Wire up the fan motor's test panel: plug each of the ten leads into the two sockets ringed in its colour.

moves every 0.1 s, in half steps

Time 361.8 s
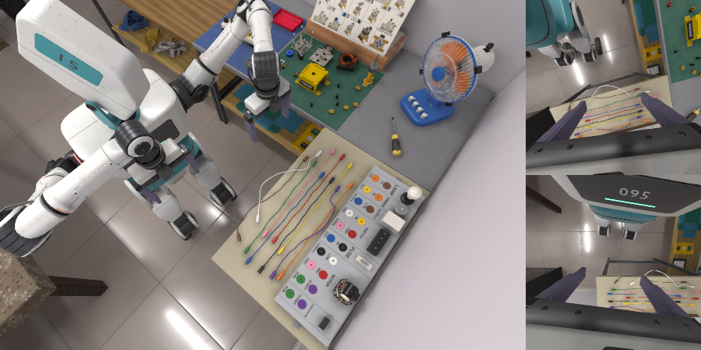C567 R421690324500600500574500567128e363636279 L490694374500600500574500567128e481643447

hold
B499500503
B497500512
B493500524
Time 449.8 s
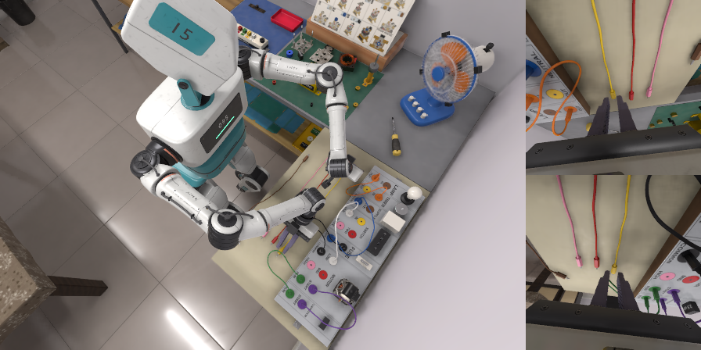C567 R498766288462582457576500434018e461679287 L571766372537582543425500566018e541683413

R497526494 L503524506501498499500
R497522497 L501522501
R499516499 L501516499
L500508500
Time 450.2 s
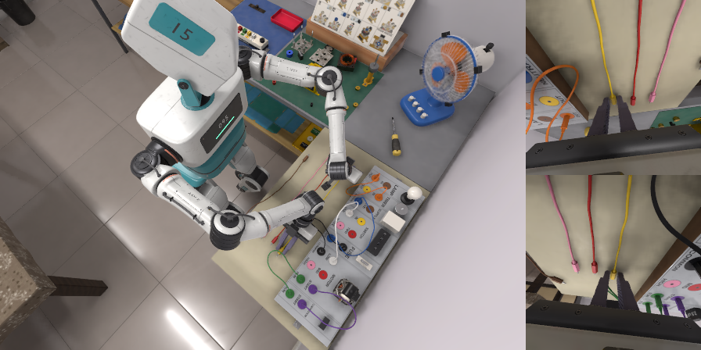C567 R497770287462582457575500434018e462682288 L572770373537582544424500565018e541686412

R500504500 L500504500
L500502500
hold
R500500500500500500482 L500500500500500500482
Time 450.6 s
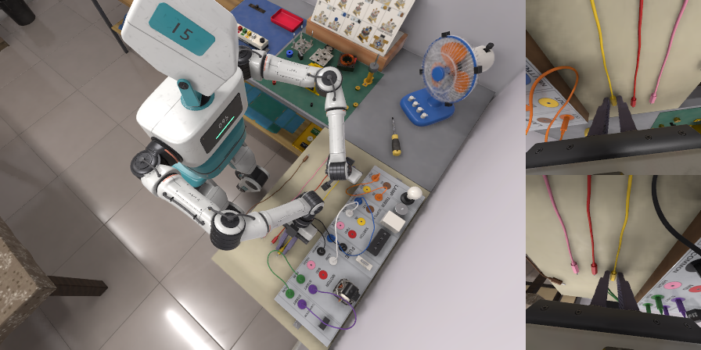C567 R497771287462582457576500434018e462683288 L572771373537582544424500565018e541686412

hold
hold
hold
hold
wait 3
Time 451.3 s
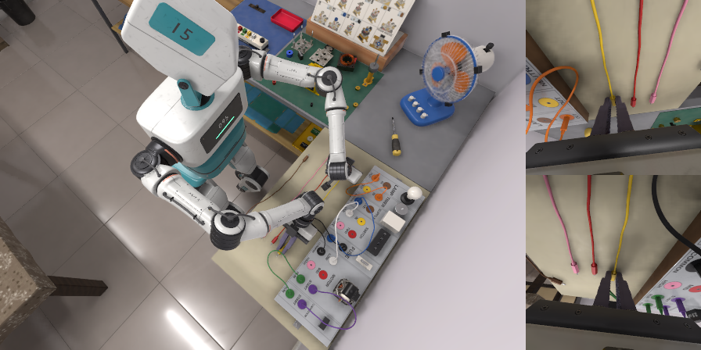C567 R497771287462582457576500434012e462683288 L572771373537582544424500565012e541686412

R500490500508500491500 L500490500490500507500
R500482500518500484500 L500482500482500516500
R500476503529500475500e437462439 L496476502471500525500
R498478509536500470500 L489478503464500530500e515478593
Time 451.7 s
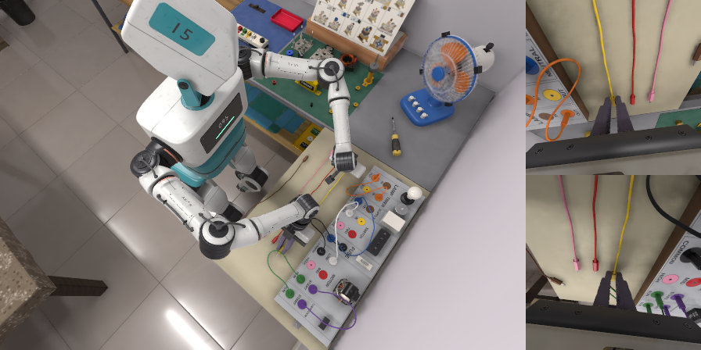C567 R497768287472590467576499435012e454677280 L572768373528590533424500565012e543683422

R489480517540500469500 L476480511462500533500
R484476526537500469500 L465480517463500531500
R490448529527500473500 L471464517467498521500
R501420531517500478500 L483444509474494511500
